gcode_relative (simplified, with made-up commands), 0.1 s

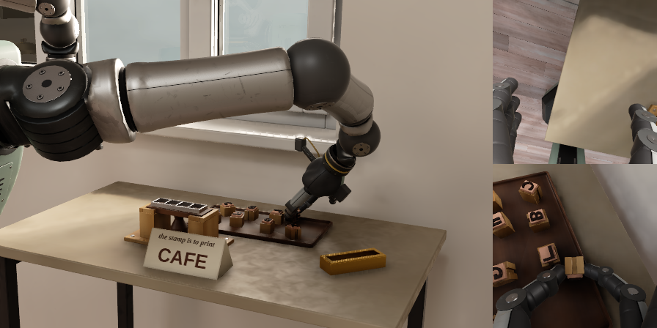R 571 -496 30, 36 52 -77, 88 -46 10, 17, tips 0 -19 145, 23 101 131, 0 16 146, -23 101 131. L 538 -1 151, 0 0 -100, 0 -100 0, 126, tips 0 76 145, 23 -74 147, 0 -74 147, -23 -74 147. Camera -778 -679 461, 95 20 -24, 22 -98 2

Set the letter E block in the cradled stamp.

T1 G91 G1 X0.0 Y0.0 Z0.0 A0.0 B0.0 C0.0 S1.3
T1 M100 (index) 0.0 -1.3 1.3
T1 M100 (ring) 0.0 -1.3 1.3
